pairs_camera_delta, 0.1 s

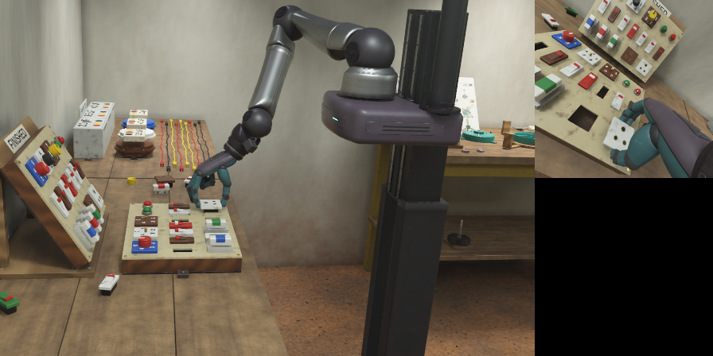R -149 62 1516, -6 96 26, -99 -2 -17, 49, tips 14 13 124, 23 76 125, 6 77 125, -10 42 56, -22 42 51. Base. Camera 559, 6 -96 -28

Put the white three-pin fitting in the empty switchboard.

position x=+0 y=+5 z=+1 grip=-15 thumb thumb_x=+2 thumb_y=+22 thumb_z=-3 index index_x=-1 index_y=-11 index_z=-1 middle middle_x=+0 middle_y=-10 middle_z=-3 ring ring_x=+0 ring_y=+0 ring_z=+1 little little_x=+1 little_y=-1 little_z=+1 | base forward=+0 left=+0 turn_left=+0.0
